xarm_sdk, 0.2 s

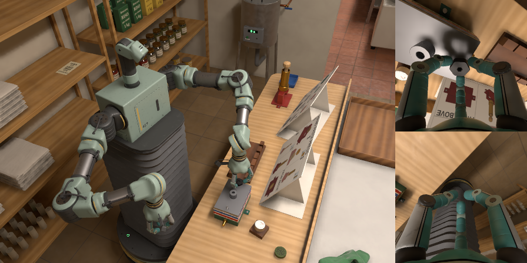R 432 -351 182, 0 0 -100, -89 -45 0, 14, tips 0 -15 147, 13 8 147, -13 8 146. L 532 51 106, 1 0 -100, -91 42 -1, 35, tips 0 22 146, 23 -13 146, -23 -15 146. Base. Camera 1000 -807 1278, -46 58 -67, 81 58 -5
right.set_servo_cartesian([432.1, -351.3, 181.6, -179.9, 0.0, -63.5])
right.set_gripper_position(82)
right.move_thumb(0.0, -14.9, 146.6)
right.move_index(12.5, 7.5, 146.5)
right.move_middle(-13.0, 7.5, 146.1)
left.set_servo_cartesian([531.8, 50.5, 106.5, -179.6, 0.1, -114.6])
left.set_gripper_position(208)
left.move_thumb(0.0, 22.4, 146.0)
left.move_index(22.7, -13.1, 146.3)
left.move_middle(-23.0, -15.1, 146.4)
base.move(0.0, 0.0, 0.0)

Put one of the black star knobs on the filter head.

right.set_servo_cartesian([432.4, -351.5, 181.3, -179.9, 0.0, -63.5])
right.set_gripper_position(83)
right.move_thumb(0.0, -14.4, 146.6)
right.move_index(12.7, 7.7, 146.6)
right.move_middle(-12.7, 7.6, 146.1)
left.set_servo_cartesian([534.3, 49.8, 104.7, -179.6, 0.2, -80.1])
left.set_gripper_position(242)
left.move_thumb(0.0, 26.4, 146.0)
left.move_index(25.7, -15.1, 146.2)
left.move_middle(-26.0, -16.1, 146.4)
base.move(0.0, 0.2, 0.0)
